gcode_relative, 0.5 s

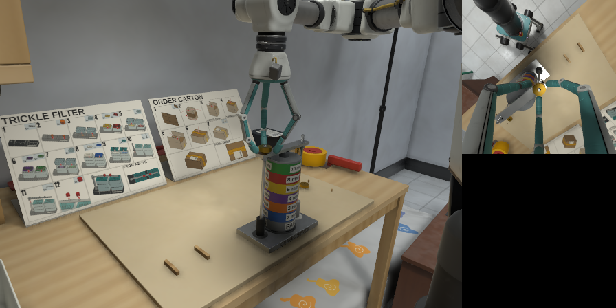R 347 -251 1071, 0 0 -100, 98 -18 0, 35, tips 0 -24 199, 21 12 199, -21 12 199. Base. Camera 204 441 1301, 29 -90 -33, -95 -31 2

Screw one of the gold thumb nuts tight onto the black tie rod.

G91 G1 X0.2 Y0.1 Z-0.1 A0.2 B-0.1 C37.7 S23.0
M100 (thumb) 0.0 5.2 0.0
M100 (index) -5.5 -3.4 -0.4
M100 (middle) 5.6 -3.3 -0.5
